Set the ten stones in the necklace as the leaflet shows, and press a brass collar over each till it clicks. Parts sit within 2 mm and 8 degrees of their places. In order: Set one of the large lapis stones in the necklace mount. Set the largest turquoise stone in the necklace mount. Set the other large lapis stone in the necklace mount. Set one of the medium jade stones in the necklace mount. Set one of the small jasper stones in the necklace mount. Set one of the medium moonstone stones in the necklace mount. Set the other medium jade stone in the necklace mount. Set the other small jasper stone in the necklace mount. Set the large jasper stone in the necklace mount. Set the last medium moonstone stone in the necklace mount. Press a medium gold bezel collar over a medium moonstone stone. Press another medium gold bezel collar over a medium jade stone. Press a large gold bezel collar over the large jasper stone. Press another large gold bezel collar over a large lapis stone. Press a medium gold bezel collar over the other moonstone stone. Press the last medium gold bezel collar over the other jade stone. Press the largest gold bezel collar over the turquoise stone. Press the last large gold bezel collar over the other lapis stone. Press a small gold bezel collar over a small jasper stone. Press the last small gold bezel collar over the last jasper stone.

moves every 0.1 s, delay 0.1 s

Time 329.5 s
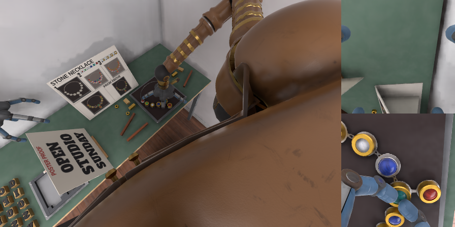C567 R491695357500600501488501401009t500485659i643500661m500514658r354500658e567561389 L310662310515598514401513511190t500605679i605500679m500395679r395500679e338595203

R502506499t500503501i502500498m500493499r504500503
R502498499t500494506i504500496m500506506r498500498
R501493498t500489508m500515509r494500495
R501490498t500488506m500516508
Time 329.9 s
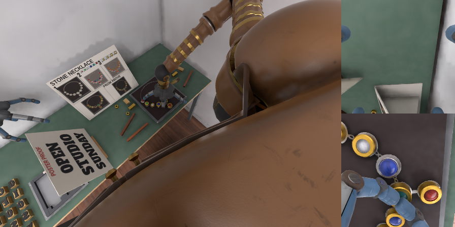C567 R491694356500600500488500401004t500487658i641500662m500510657r358500661e567560387 L310662309515598514402513511190t500605679i605500679m500395679r395500679e338595202

R502492499t500492504
Rt500498501m500504502
hold
hold
R501499507500501500500t500495500m500505500
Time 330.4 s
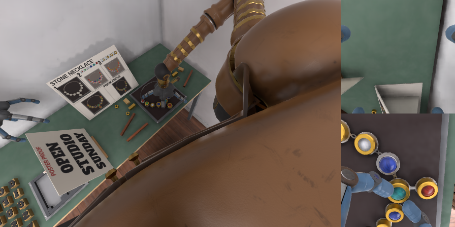C567 R491692356500600500488500401026t500477663i640500663m500523663r354500657e568558387 L310661309515598514401513511190t500605679i605500679m500395679r395500679e338595202

R503498517500503500500t500493500m500507500
R505493527500507500500
R506487536500511500500e510483496
R508482541500514500500e512479495
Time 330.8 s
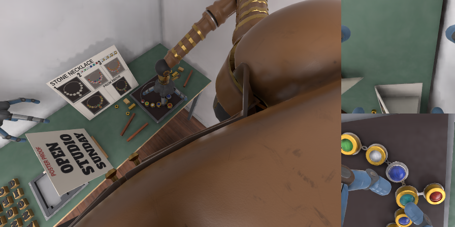C567 R492691363500600500483500401037t500471663i640500663m500528663r354500657e571555387 L311662309515598514402513511190t500605679i605500679m500395679r395500679e338595202

R508480542500516500500e515482494
R508483541500516501500e511486495
R508488541500516500500e510493496
R507493541500517500500e506501498
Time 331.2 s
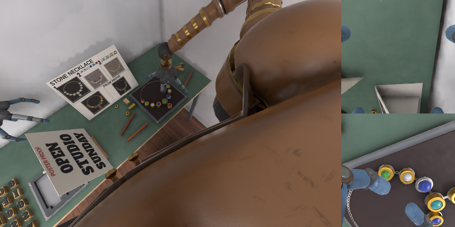C567 R495683382500600500460500408039t500471663i640500663m500530663r354500657e577547384 L311662309515598514402513511190t500605679i605500679m500395679r395500679e338595202

R507499540500517500500e502506500
R506502541501517500500
R506507541501517500500
R505511543501516500500
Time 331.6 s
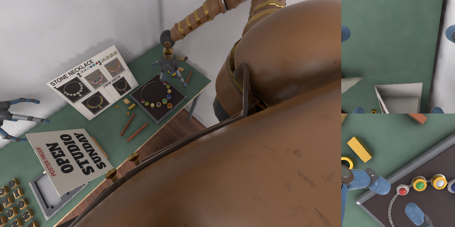C567 R498682401500600499437500422039t500471663i640500663m500530663r354500657e580548383 L310662309515598514401513511190t500605679i605500679m500395679r395500679e338595202

R505515544501515500500e491522505
R503518540501513500500e486521506
R501520533501511500500
R501515523501507500500
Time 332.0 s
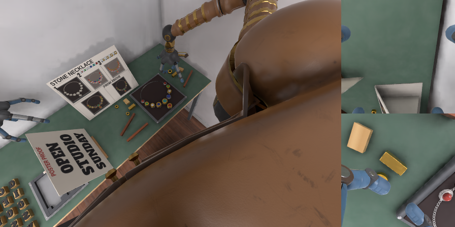C567 R500689420500600499421500439039t500471663i640500663m500530663r354500657e577556384 L310661309515598514401513511190t500605679i605500679m500395679r395500679e338595201

R501509513501503500500
R501504505
hold
hold
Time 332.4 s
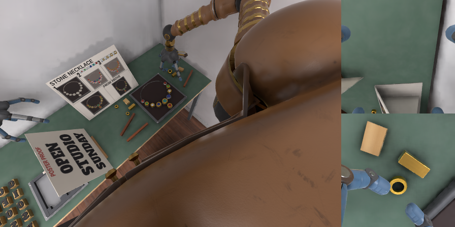C567 R501694427500600499417500445039t500471663i640500663m500530663r354500657e575562385 L311661309515598514401513511190t500605679i605500679m500395679r395500679e338595201

hold
R500505499
R501511499
R501515499
